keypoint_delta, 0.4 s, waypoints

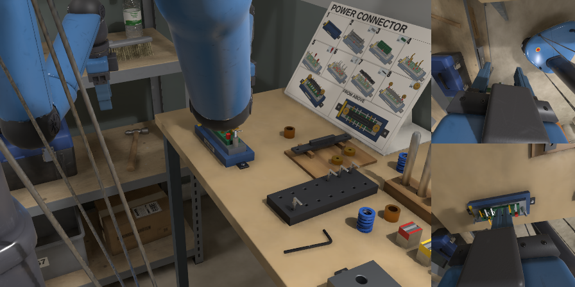R 39 442 929, 0 100 0, 41 0 -91, 4. L -286 439 997, 2 99 11, 21 10 -97, 54. Base. Camera 545, -1 50 87, 100 2 0

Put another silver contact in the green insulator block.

R500514502498499504502499495 L501500500 B500500500
